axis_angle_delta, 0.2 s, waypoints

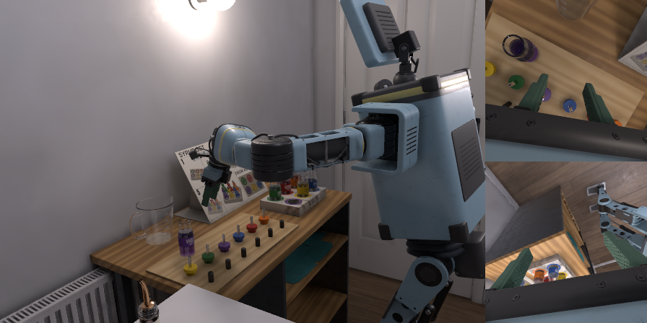R 312 -394 1095, 2 25 -97, -100 8 0, 110. L 481 464 1028, 31 11 -94, 37 -93 1, 55. Base. Camera -429 1278 1470, 66 -71 -26, -74 -67 -5

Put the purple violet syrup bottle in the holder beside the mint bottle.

right position: 0.0 0.0 0.0
left position: 0.3 5.3 -0.1; rotation: -0.04 0.05 1.00 1.4
